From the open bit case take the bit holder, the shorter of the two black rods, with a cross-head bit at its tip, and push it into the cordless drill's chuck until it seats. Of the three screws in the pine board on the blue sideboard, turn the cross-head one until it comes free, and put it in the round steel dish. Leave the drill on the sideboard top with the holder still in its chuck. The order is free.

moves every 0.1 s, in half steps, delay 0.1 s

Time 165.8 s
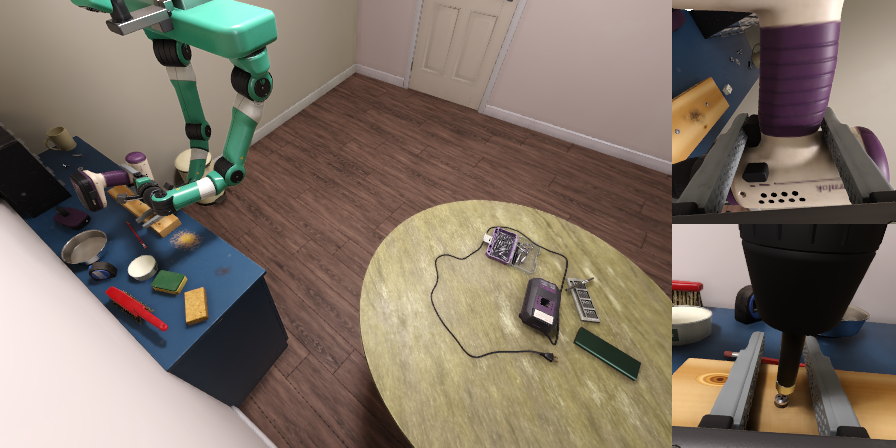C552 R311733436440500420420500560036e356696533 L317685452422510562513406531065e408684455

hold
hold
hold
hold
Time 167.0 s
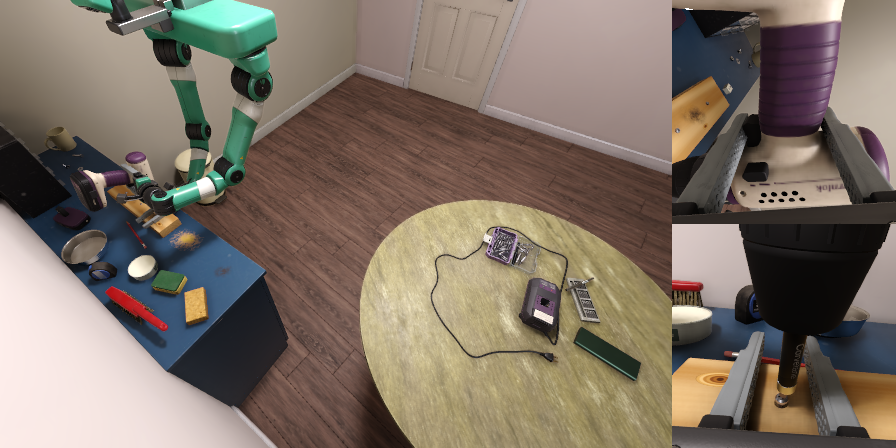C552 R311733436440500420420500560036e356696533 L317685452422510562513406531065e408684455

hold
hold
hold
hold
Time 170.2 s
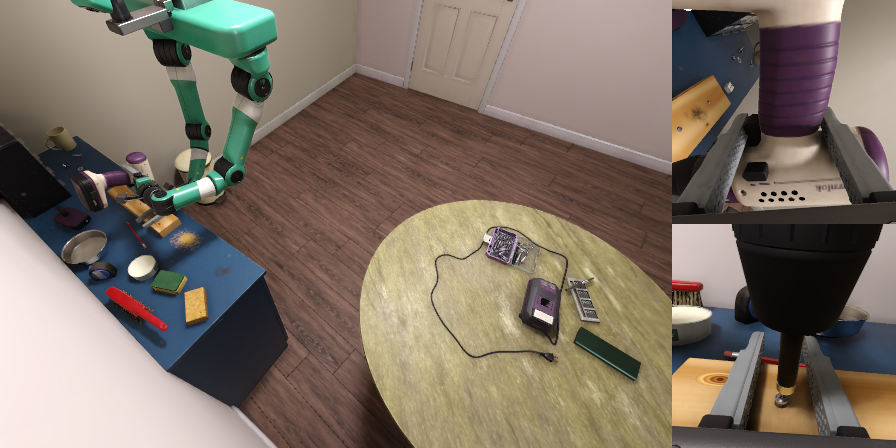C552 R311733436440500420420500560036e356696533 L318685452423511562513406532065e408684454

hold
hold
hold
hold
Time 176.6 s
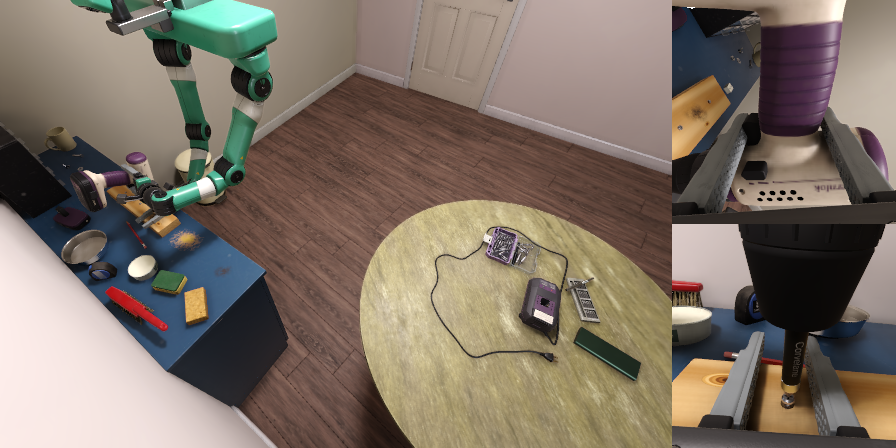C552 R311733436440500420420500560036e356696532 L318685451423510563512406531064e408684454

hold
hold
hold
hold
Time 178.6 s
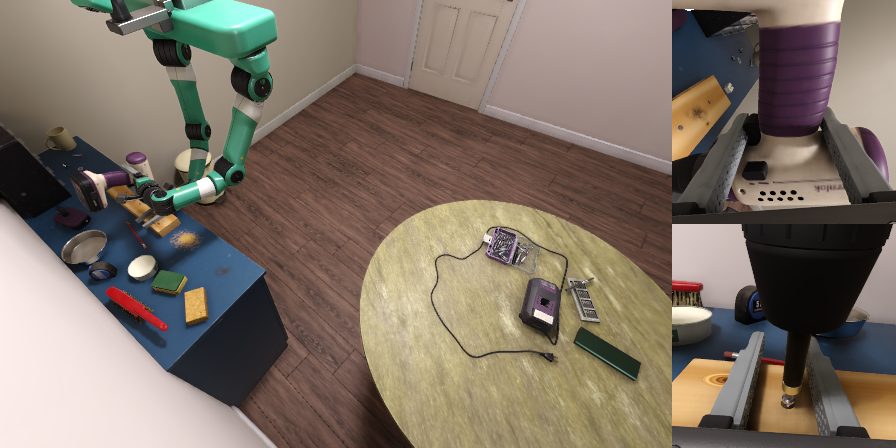C552 R311733436440500420420500560036e356696532 L318685451423510562513406531064e408684454

hold
hold
hold
hold
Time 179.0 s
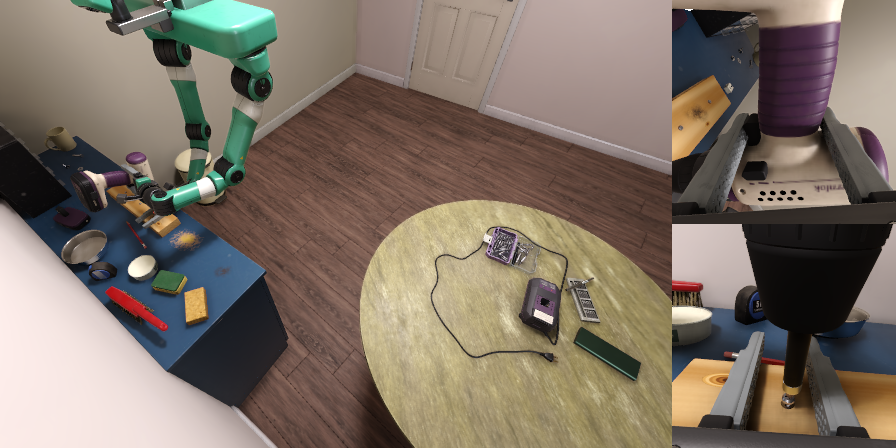C552 R311733436440500420420500560036e356696532 L318685451423511563512406531064e408684454

hold
hold
hold
hold
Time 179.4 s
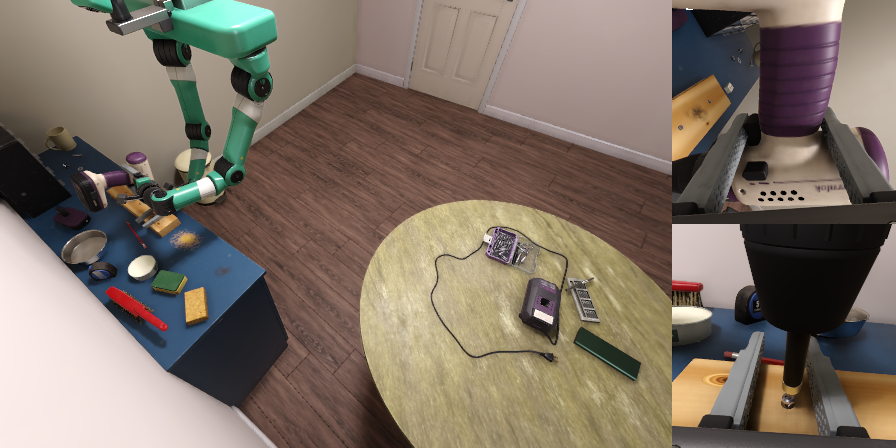C552 R311733436440500420420500560036e356696533 L318685451423510562513406531065e408684454

hold
hold
hold
hold
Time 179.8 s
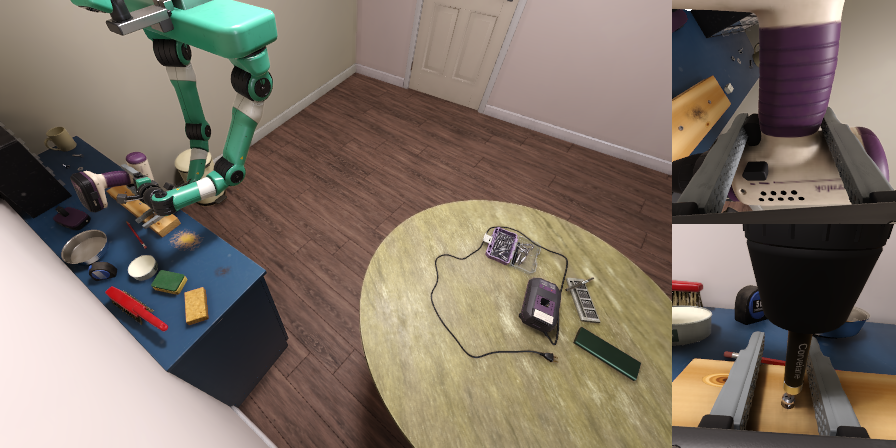C552 R311733436440500420420500560036e356696533 L318685451422510562513406531065e408684454

hold
hold
hold
hold
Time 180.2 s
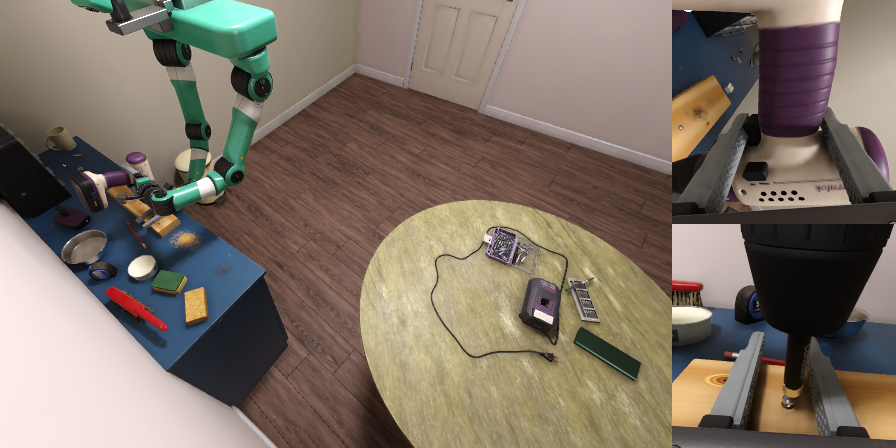C552 R311733436440500420420500560036e356696533 L318685451422510562513406531065e408684454

hold
hold
hold
hold
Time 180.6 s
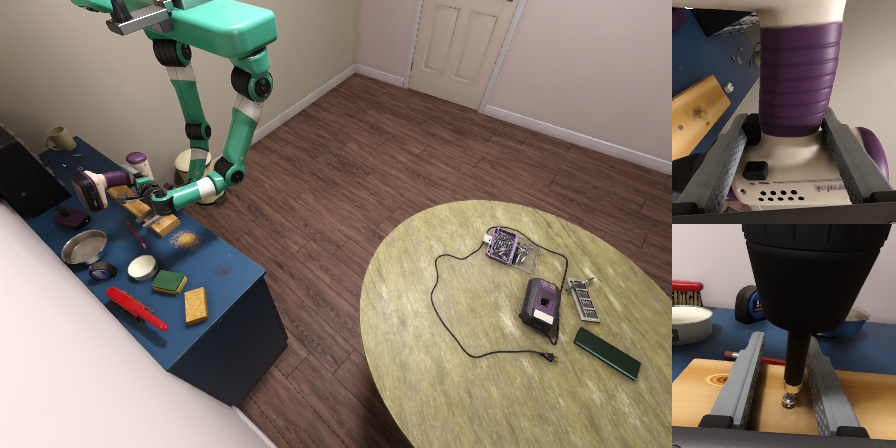C552 R311733436440501420420500560036e356696533 L318685451423510562512406531064e408684454

L501532507
L499530508
L497532510
L496530508
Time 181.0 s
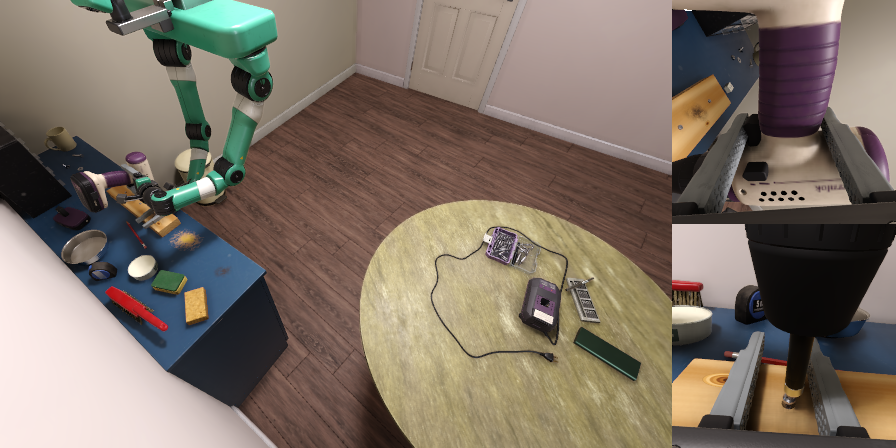C552 R311733436440500420420500560036e356696533 L317685452423510562512406531065e408684454

L496532508495498494500
L497530510
L499532508
hold
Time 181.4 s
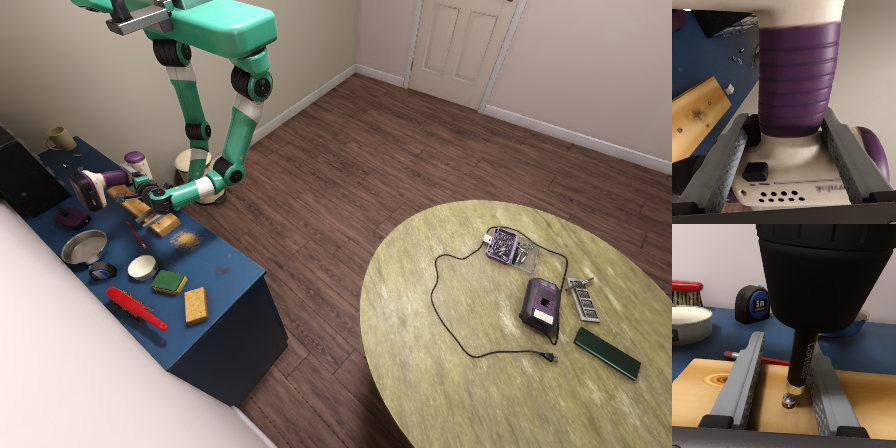C552 R311733436440500420420500560036e356696533 L316685452422511562511406532064e408684455

L502532506
hold
hold
hold
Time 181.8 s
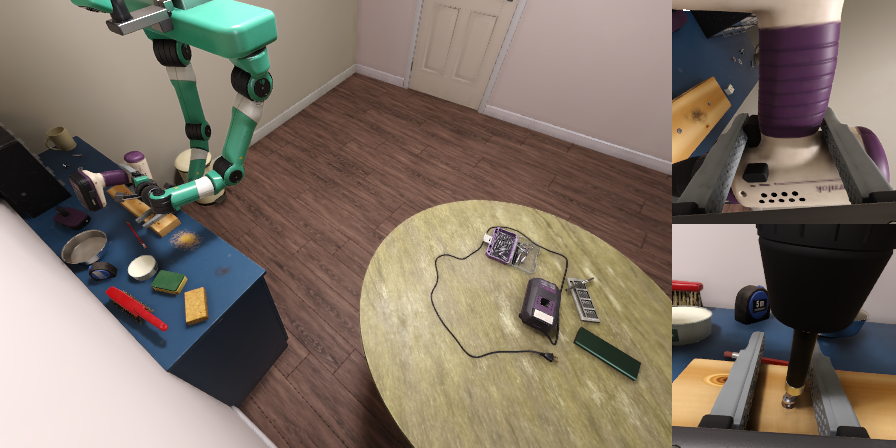C552 R311733436440500420420500560036e356696533 L316685452422511562512406532065e408683455

hold
hold
hold
hold
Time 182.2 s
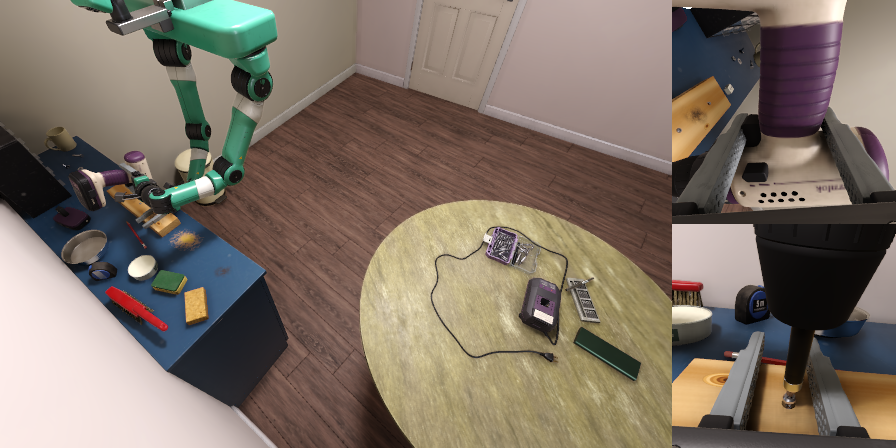C552 R311733436440501420420500560036e356696533 L316685453423511562511406531064e408683455

hold
hold
hold
hold
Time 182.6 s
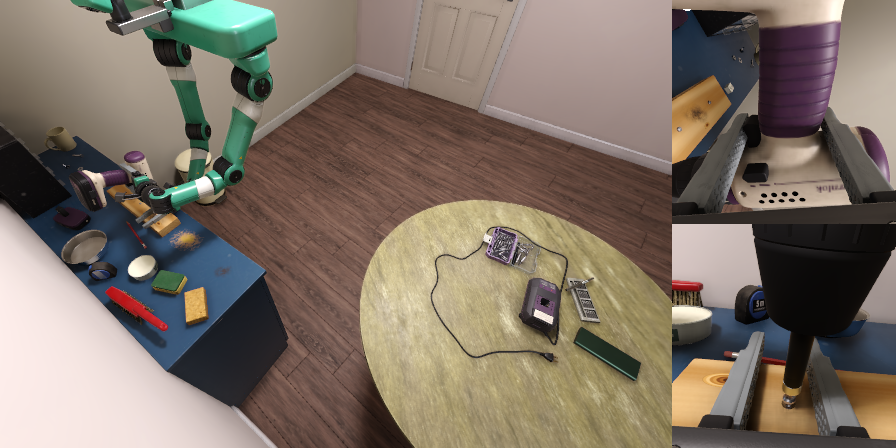C552 R311733436440500420420500560036e356696533 L316685453423511562512406531064e408683455

hold
hold
hold
hold
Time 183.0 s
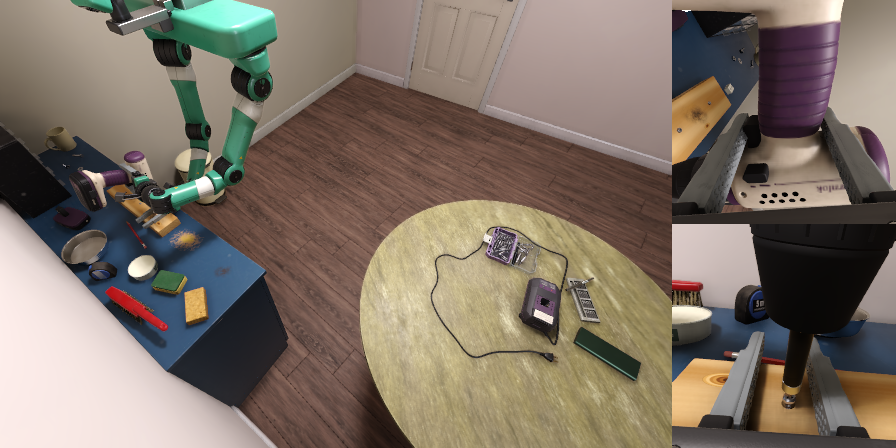C552 R311733436440500420420500560036e356696533 L316685453422511562512406532065e408683455

hold
hold
hold
hold
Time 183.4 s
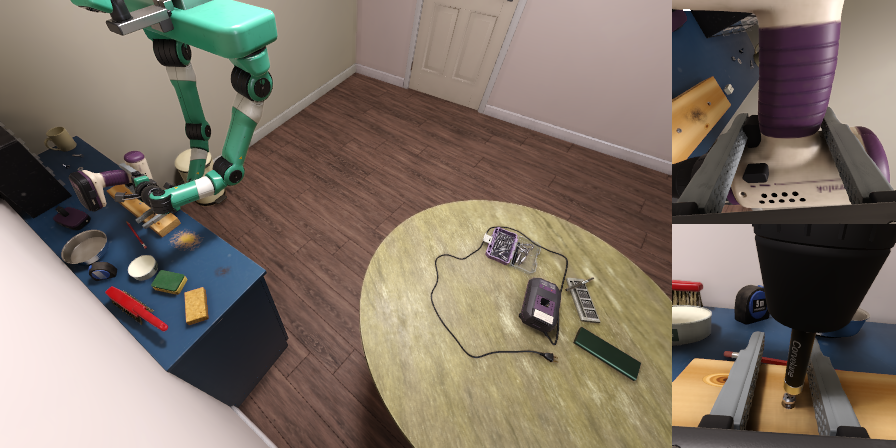C552 R311733436440500420420500560036e356696533 L316685453422511562512406531064e408683455

hold
hold
hold
hold
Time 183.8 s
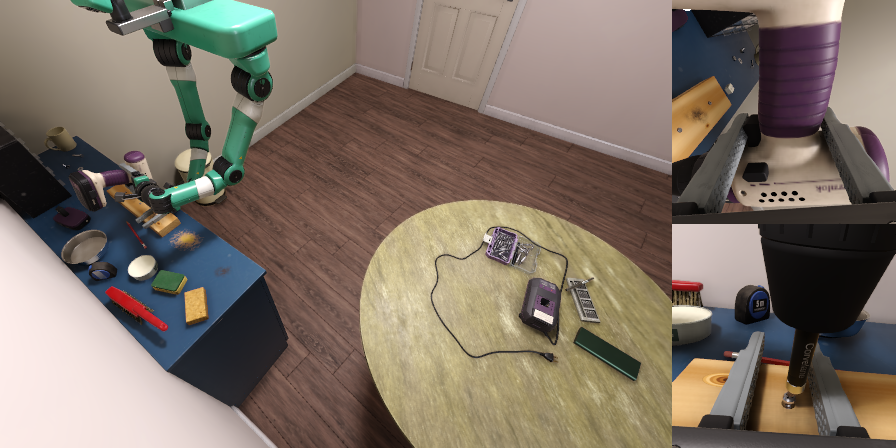C552 R311733436440500420420500560036e356696533 L316685453422511562512406532065e408683455

hold
hold
hold
hold
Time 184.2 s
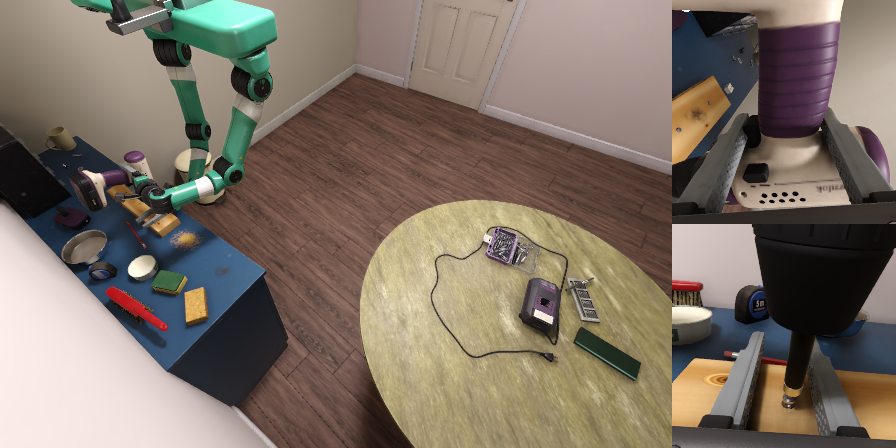C552 R311733436440500420420500560036e356696533 L316685452422511562512406532065e408683455

hold
hold
hold
hold
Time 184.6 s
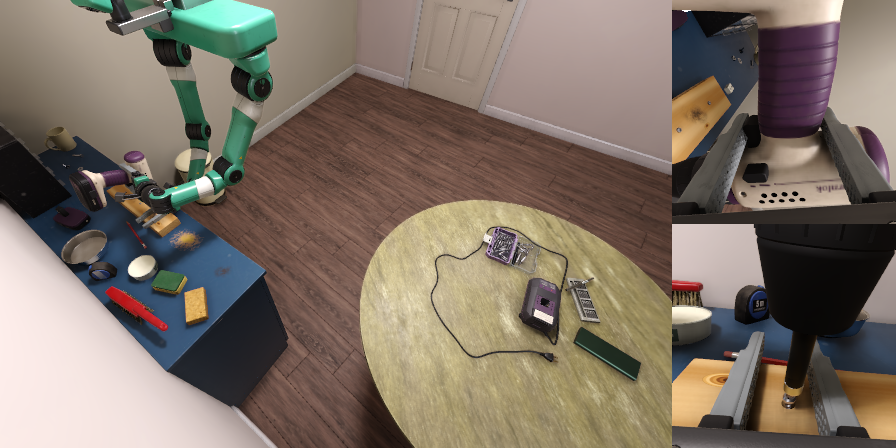C552 R311733436440500420420500560036e356696533 L316685453422511562512406531065e408683455

hold
hold
hold
hold
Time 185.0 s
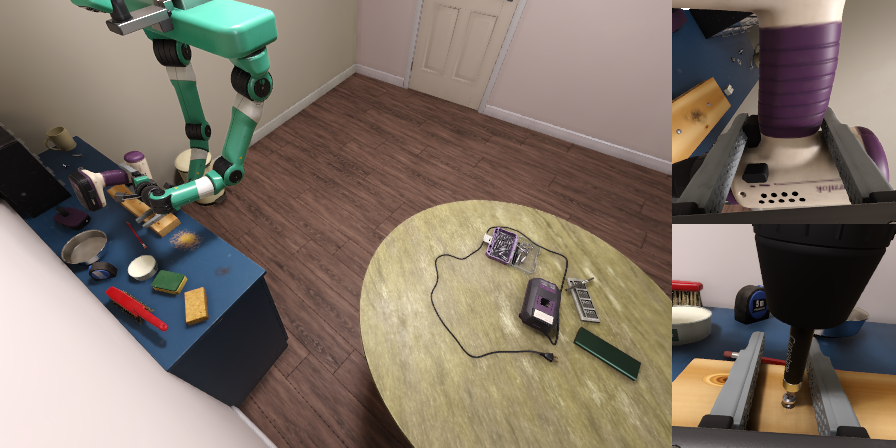C552 R311733436440500420420500560036e356696533 L316685453422511562512406531065e408683455

hold
hold
hold
hold
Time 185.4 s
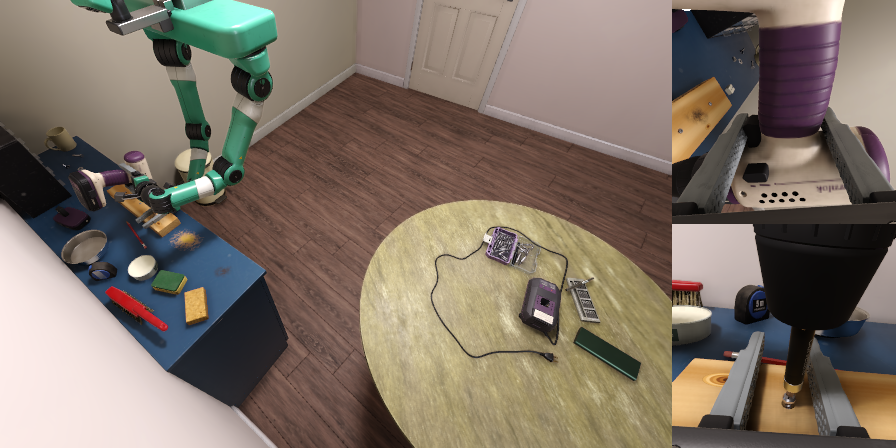C552 R311733436440500420420500560036e356696533 L316685453423511562512406532065e407683455

hold
hold
hold
hold
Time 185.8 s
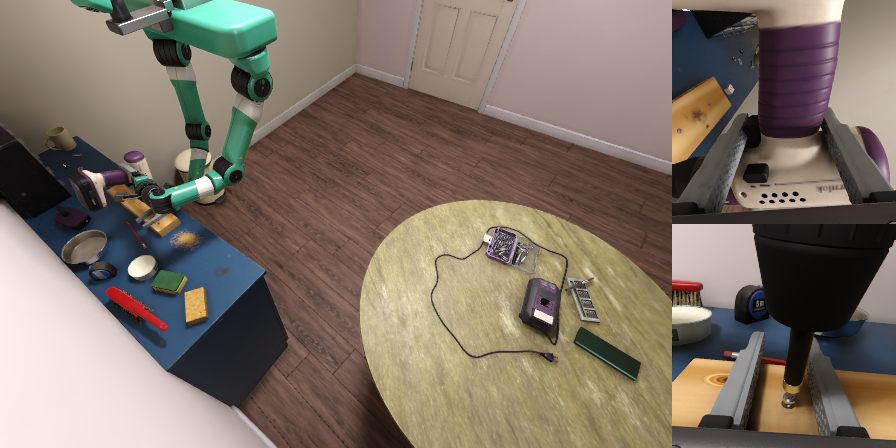C552 R311733436440500420420500560036e356696533 L316685452422511562512406532065e408683455

hold
hold
hold
hold
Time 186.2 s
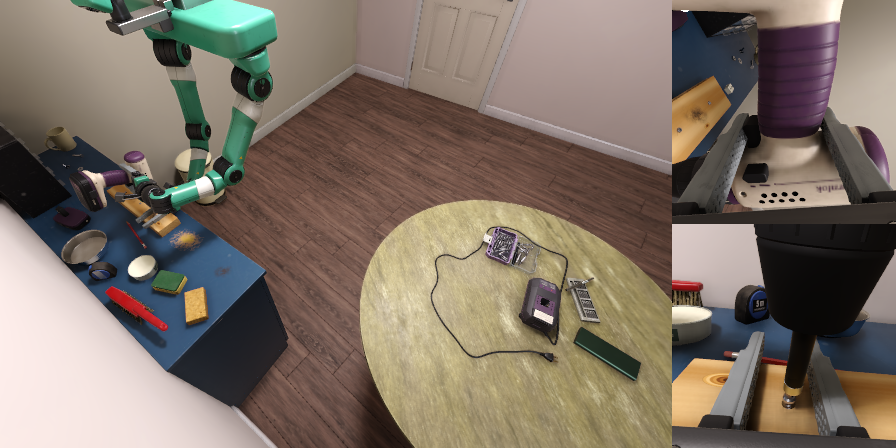C552 R311733436440501420420500560036e356696533 L316685453422511562511406532065e408684455

hold
hold
hold
hold
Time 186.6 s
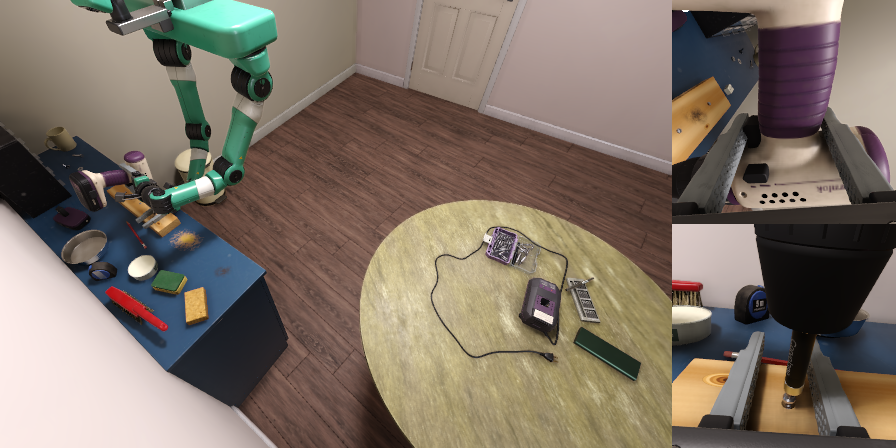C552 R311733436440501420420500560036e356696533 L316685452422511562512406532065e408684455

hold
hold
hold
hold
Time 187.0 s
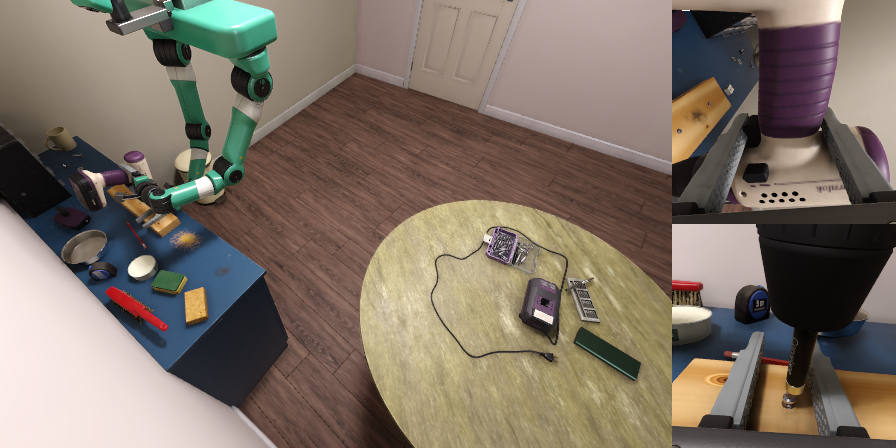C552 R311733436440501420420500560036e356696533 L316685453422511562512406532065e408683455

hold
hold
hold
hold
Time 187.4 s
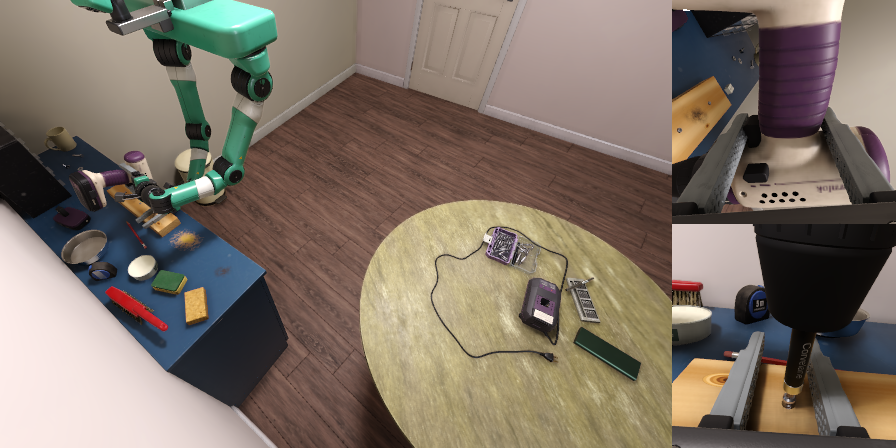C552 R311733436440501420420500560036e356696533 L316685453423511562512406532065e408683455

hold
hold
hold
hold
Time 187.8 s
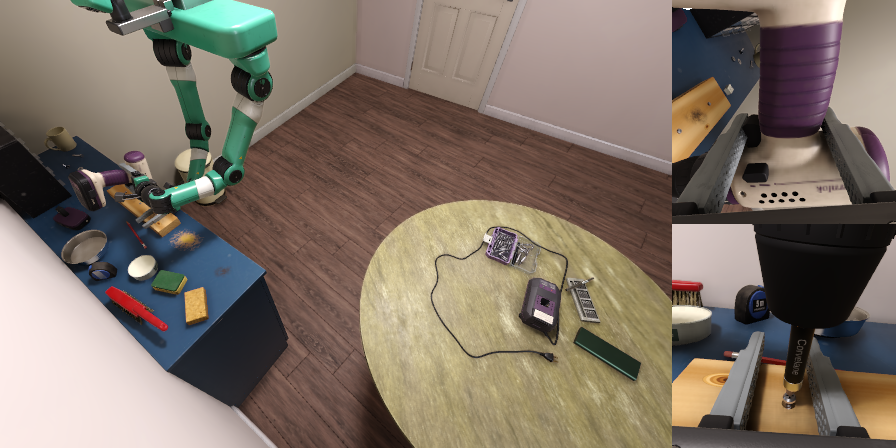C552 R311733436440501420420500560036e356696533 L316685453423511562512406531065e407683455

hold
hold
hold
hold
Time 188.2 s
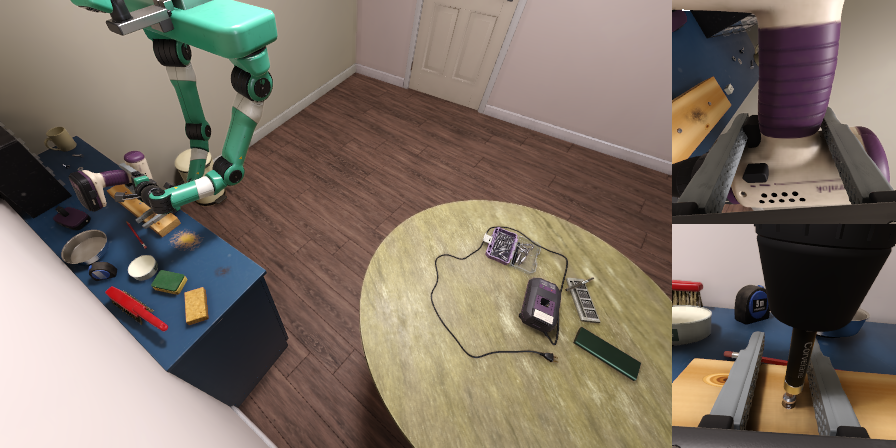C552 R311733436440501420420500560036e356696533 L316685452422511562512406532064e407683455

hold
hold
hold
hold
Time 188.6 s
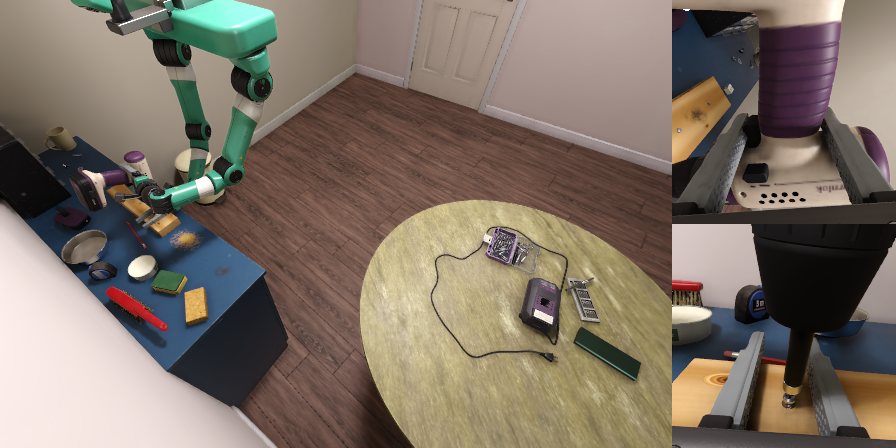C552 R311733436440500420420500560036e356696533 L316685453422511562512406531065e408684455

hold
hold
hold
hold
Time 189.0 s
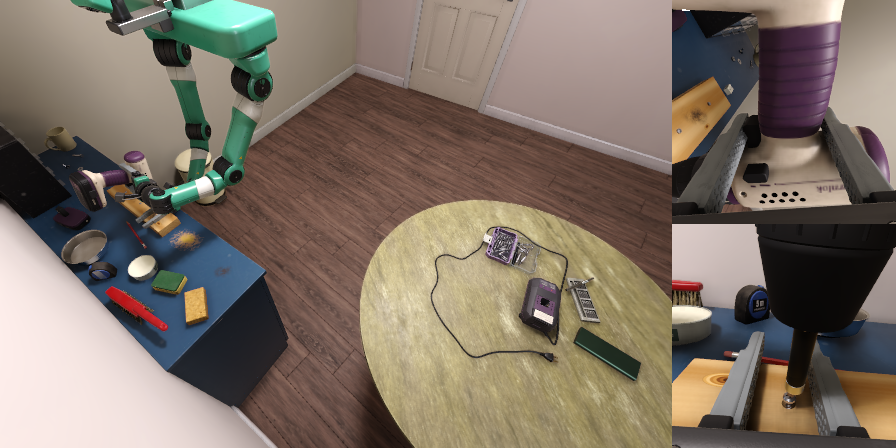C552 R311733436440501420420500560036e356696533 L316685452422511562512406532065e408683455

hold
L502532506
hold
L499532508
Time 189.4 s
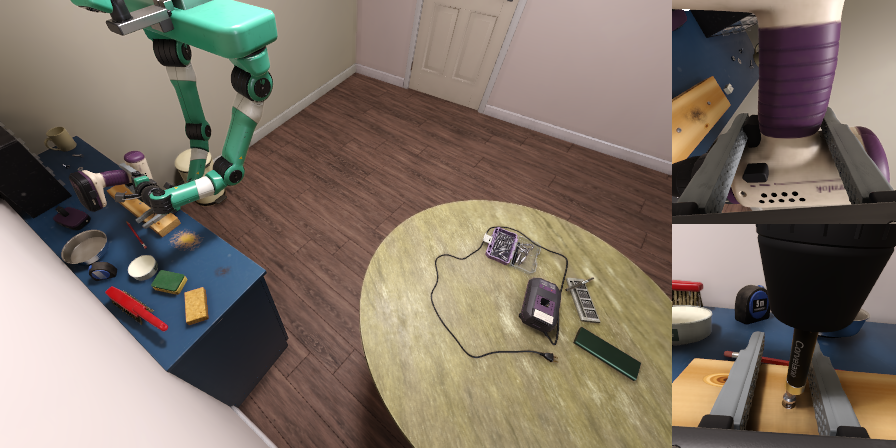C552 R311733436440501420420500560036e356696533 L316685453422511562512406531064e408683455

L500532510496500495500
L500532510
L502530509
L502530506
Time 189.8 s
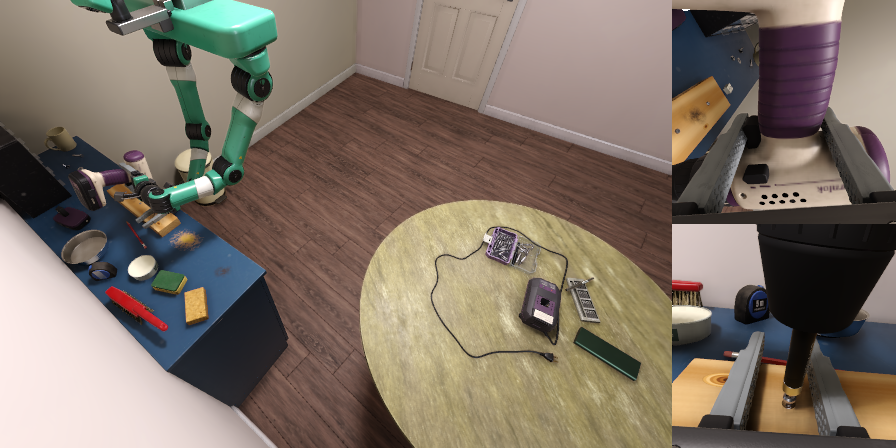C552 R311733436440500420420500560036e356696533 L315685453423511563512406531065e407683455

hold
hold
hold
hold
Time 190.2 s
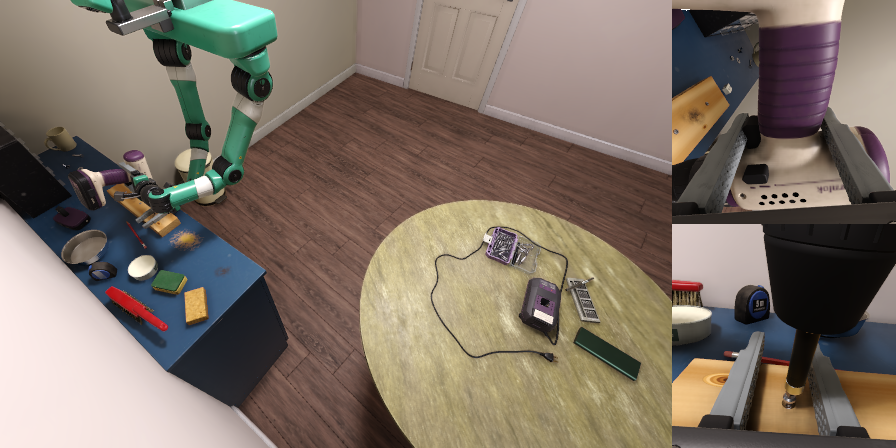C552 R311733436440500420420500560036e356696533 L315684454423511562512406532064e407683455

hold
hold
hold
hold
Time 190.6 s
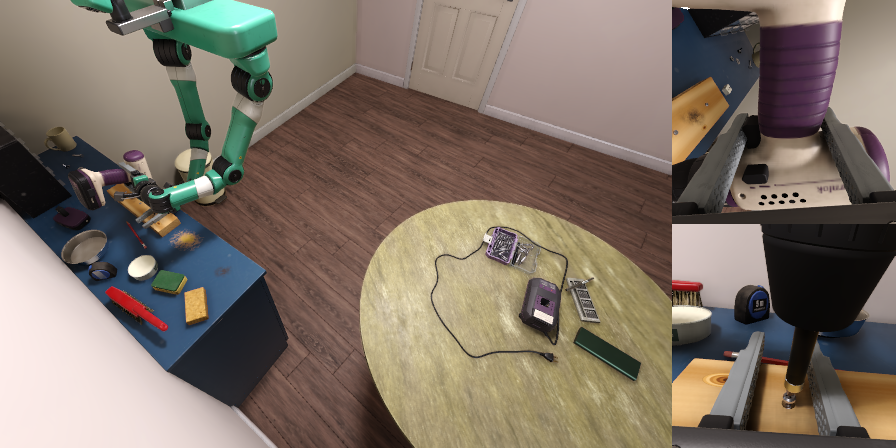C552 R311733436440500420420500560036e356696533 L315685454423511563512406531065e407683455

hold
L505532503496498495500
hold
hold
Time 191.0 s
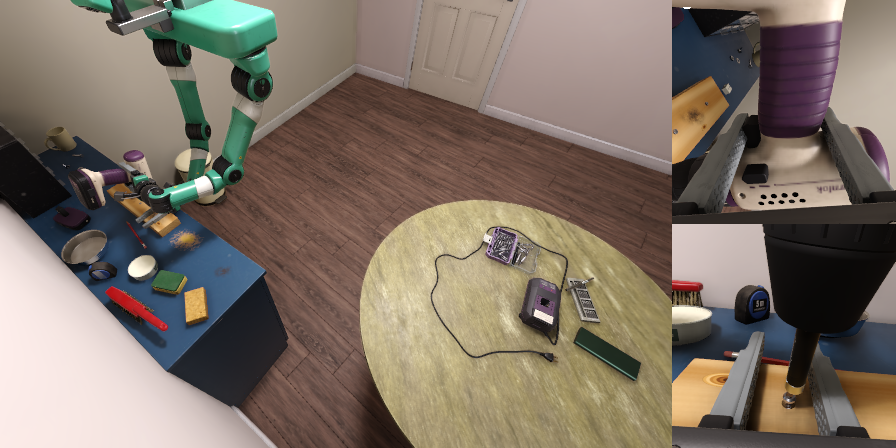C552 R311733436440500420420500560036e356696533 L315685454423511562512406531065e407683455

hold
hold
hold
L505532503
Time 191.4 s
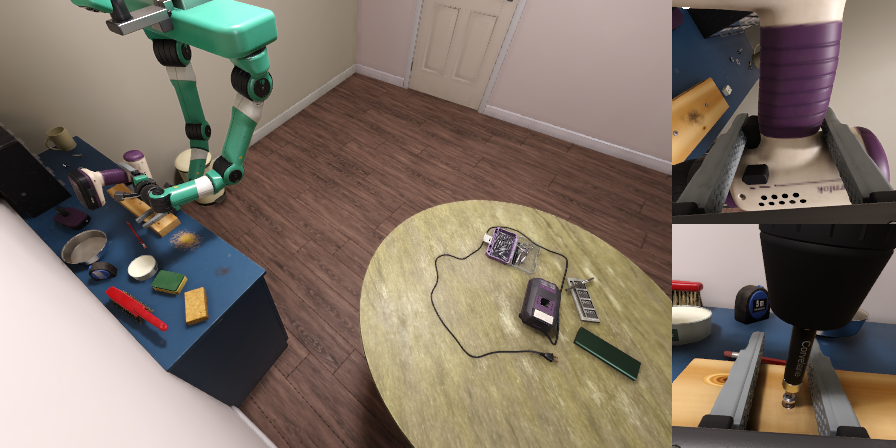C552 R311733436440500420420500560036e356696533 L315685454422510562512406531065e407684455

hold
hold
hold
hold
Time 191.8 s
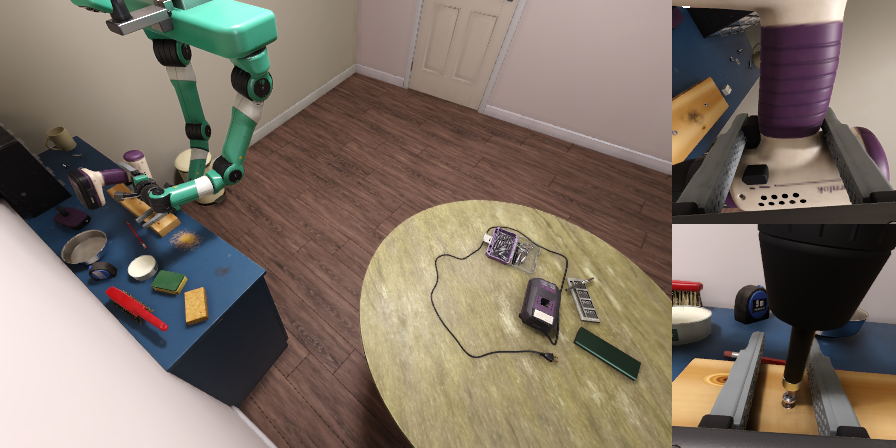C552 R311733436440500420420500560036e356696533 L315685454422510562512406531064e407684455

hold
hold
hold
hold
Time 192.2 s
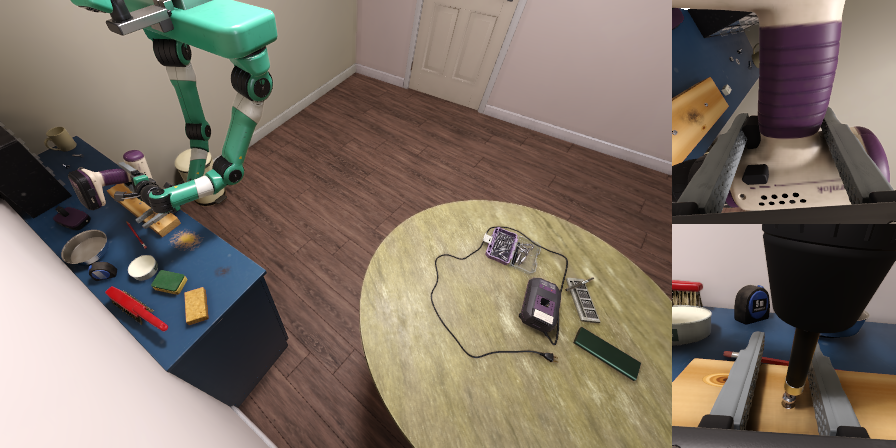C552 R311733436440500420420500560036e356696533 L315685454422510562512406531064e407684455

hold
hold
hold
hold
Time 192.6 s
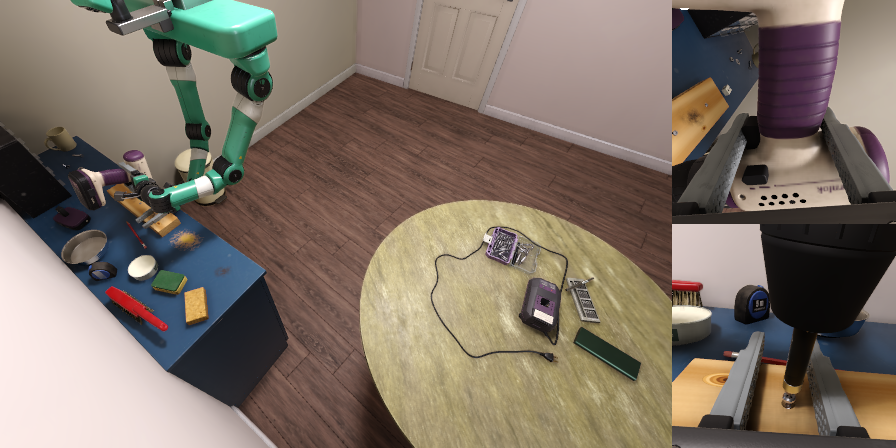C552 R311733436440500420420500560036e356696533 L315684454422510562512406531065e407684455

hold
hold
hold
hold
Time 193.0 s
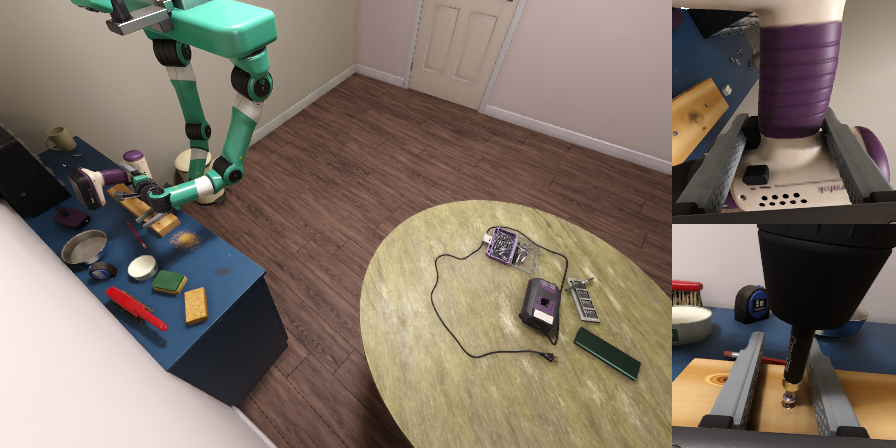C552 R311733436440500420420500560036e356696533 L315685454422510562512406531065e407684455

hold
hold
hold
hold
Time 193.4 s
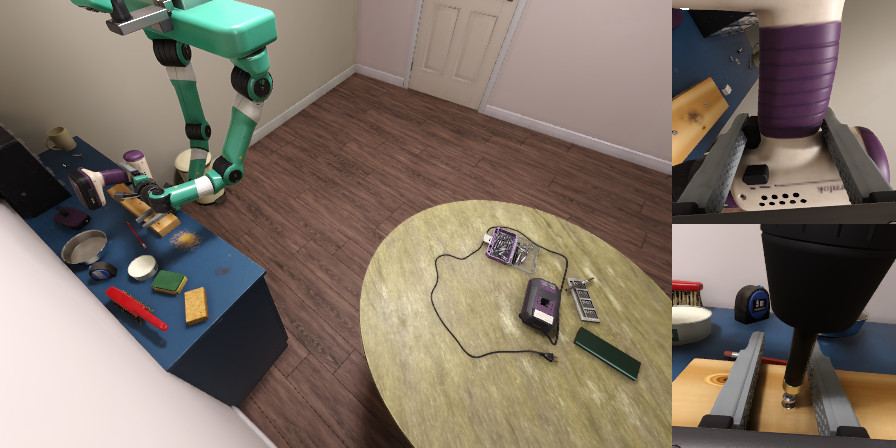C552 R311733436440500420420500560036e356696533 L315685454422510562512406531065e407684455

hold
hold
hold
hold
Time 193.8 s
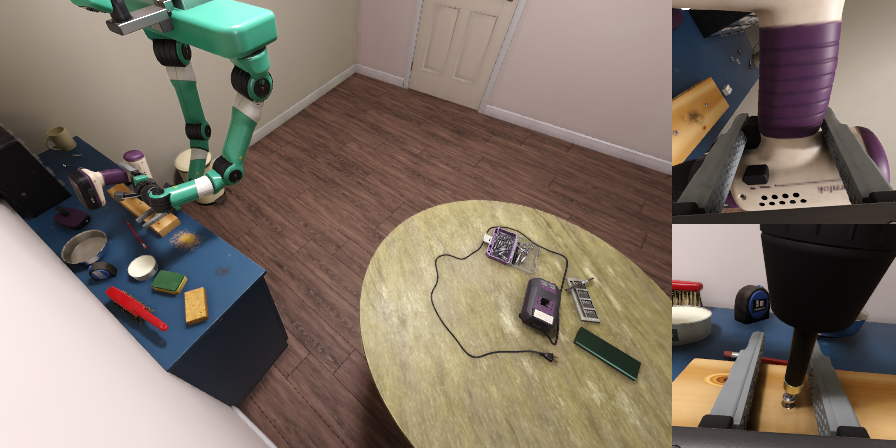C552 R311733436440500420420500560036e356696533 L315684454422510562513406531065e407684455

hold
hold
hold
hold
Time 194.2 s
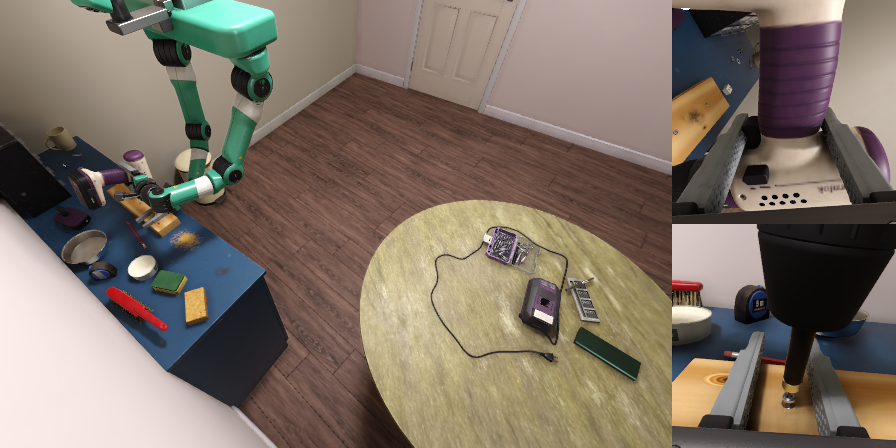C552 R311733436440500420420500560036e356696533 L315684454422510562512406531065e407684455

hold
hold
hold
hold
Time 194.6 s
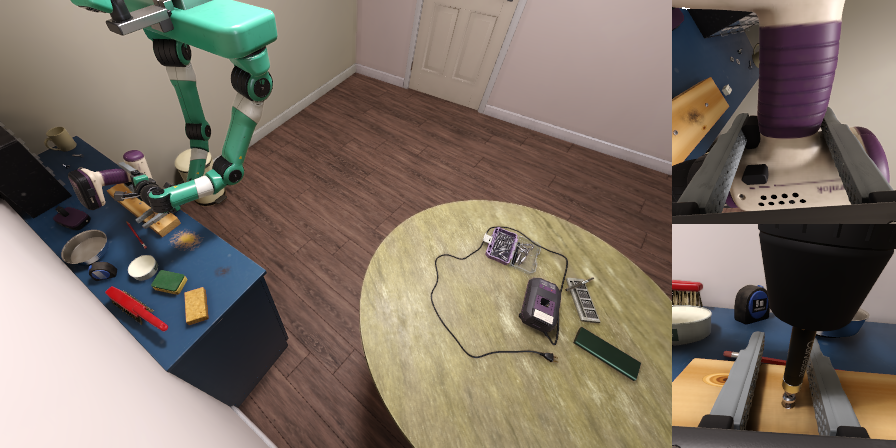C552 R311733436440500420420500560036e356696533 L315684454422510562512406531064e407684455

hold
hold
hold
hold
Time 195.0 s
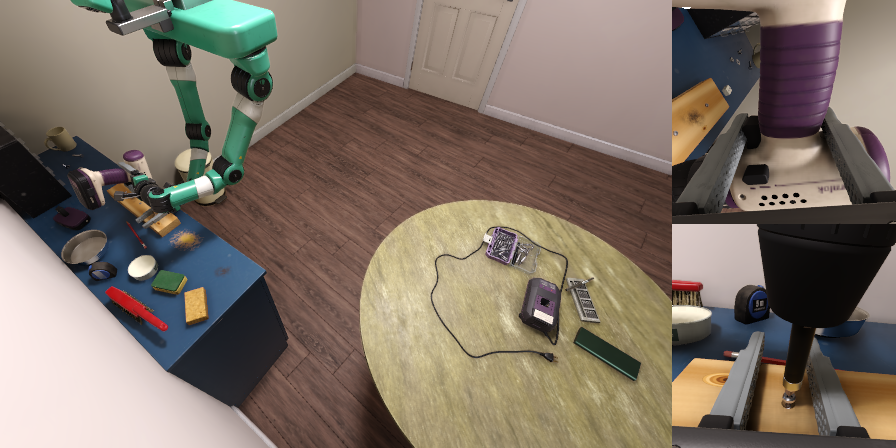C552 R311733436440500420420500560036e356696533 L315685454423511562512406531065e407683455

hold
hold
hold
hold
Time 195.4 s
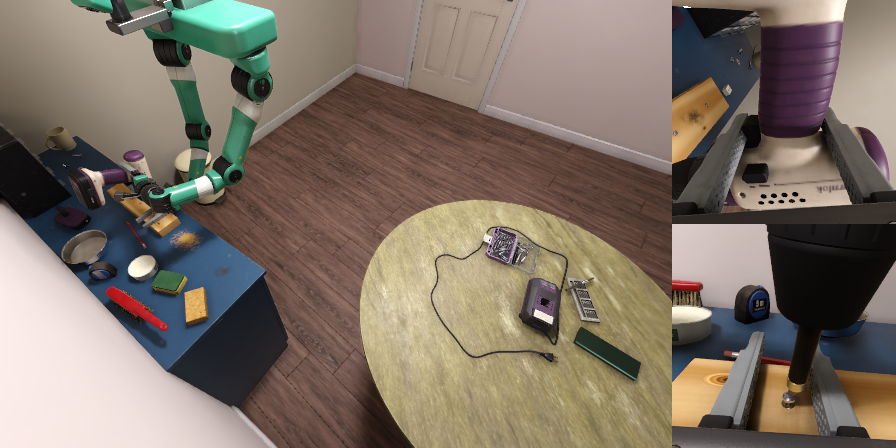C552 R311733436440500420420500560036e356696533 L315684454422511562512406531064e407684455

hold
hold
hold
hold
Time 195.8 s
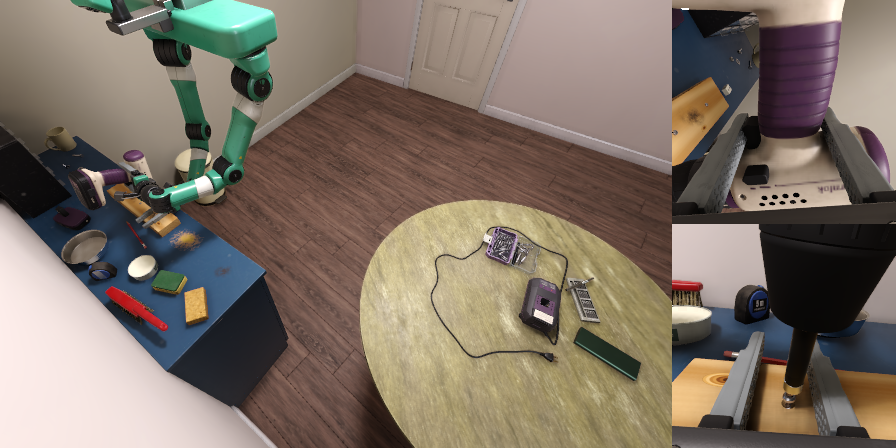C552 R311733436440500420420500560036e356696533 L315685454422510562513406531065e407684455

hold
hold
hold
hold
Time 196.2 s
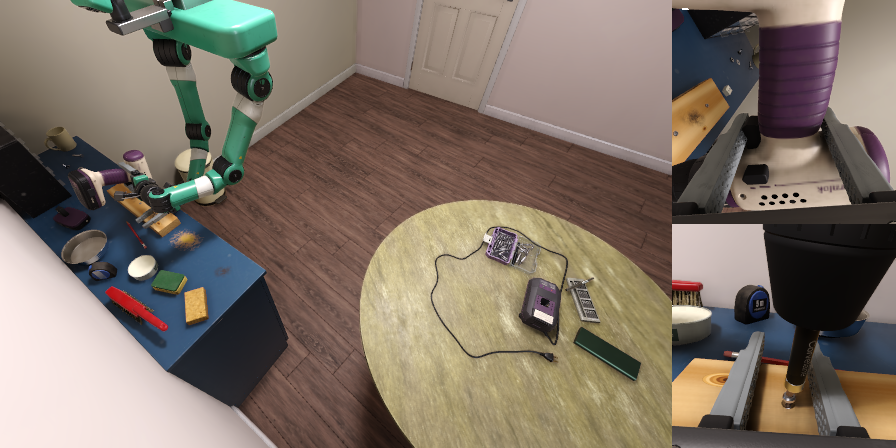C552 R311733436440500420420500560036e356696533 L315685454422511562512406531064e407684455

hold
hold
hold
hold
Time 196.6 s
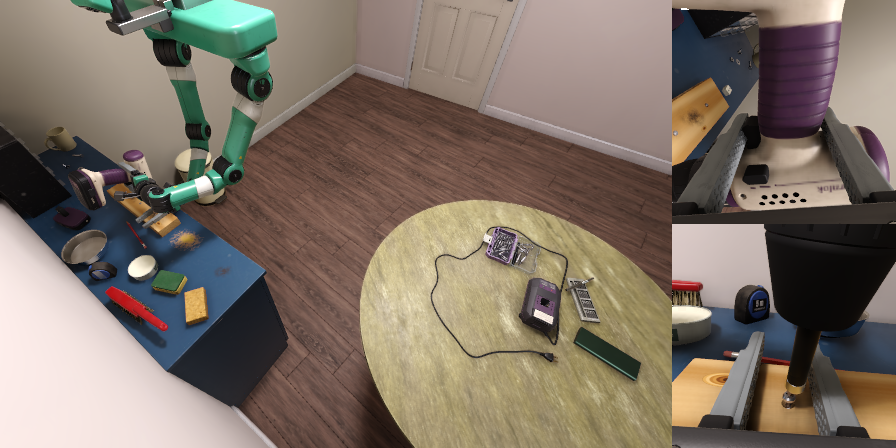C552 R311733436440500420420500560036e356696533 L315685454422511562512406531064e407684455

hold
hold
hold
hold
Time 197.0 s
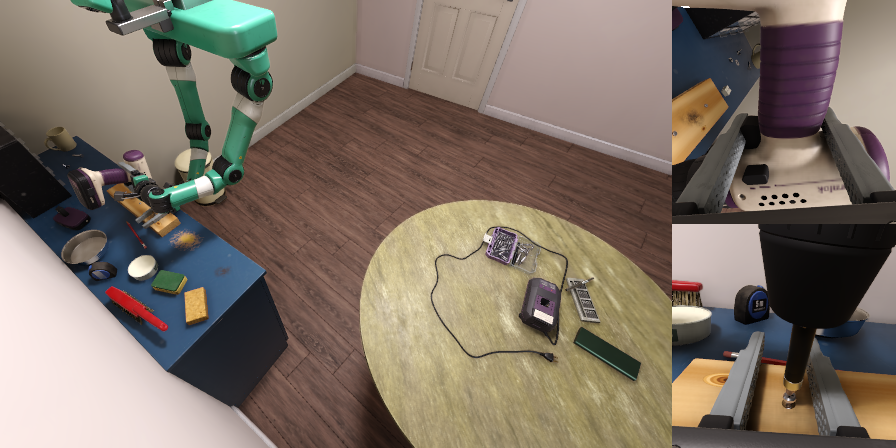C552 R311733436440500420420500560036e356696533 L315684454422510562512406531064e407684455

hold
hold
hold
hold
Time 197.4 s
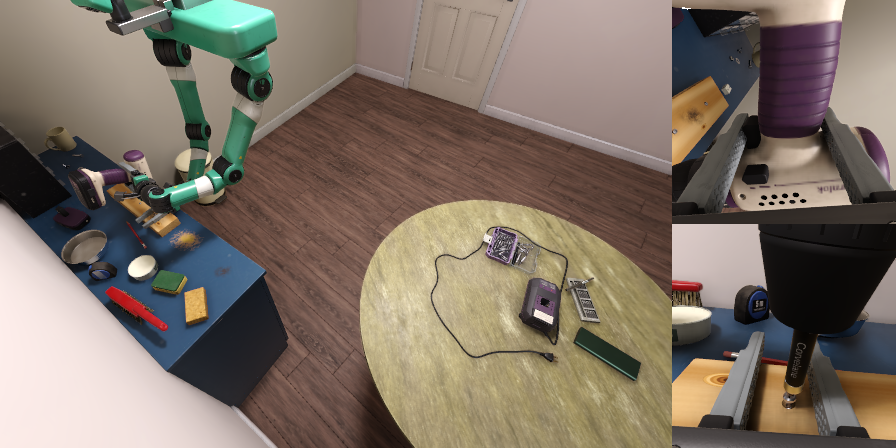C552 R311733436440500420420500560036e356696533 L315684454422510562513406531065e407684455

hold
hold
hold
hold
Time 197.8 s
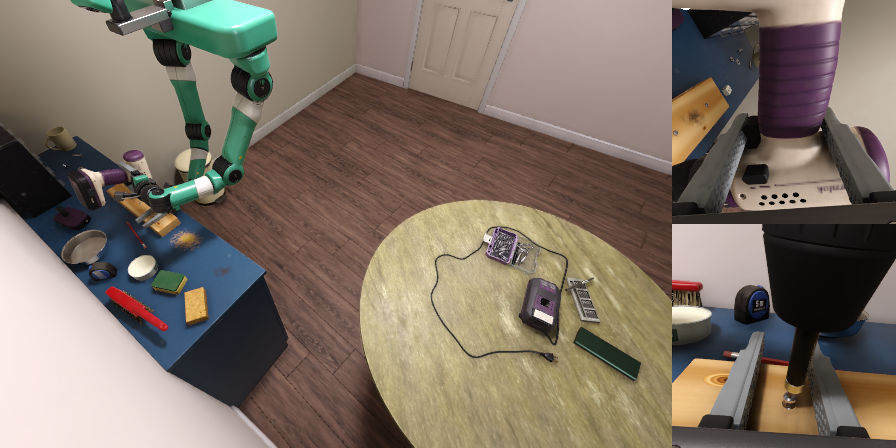C552 R311733436440500420420500560036e356696533 L315684454422510562512406531064e407684455

L504532505
hold
hold
L504532505
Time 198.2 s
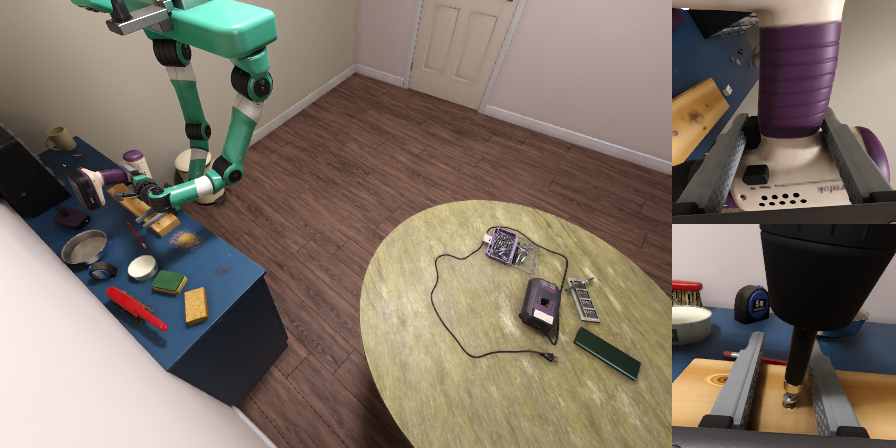C552 R311733436440500420420500560036e356696533 L315684454422510562512406531065e407683455

L504532505
hold
hold
hold
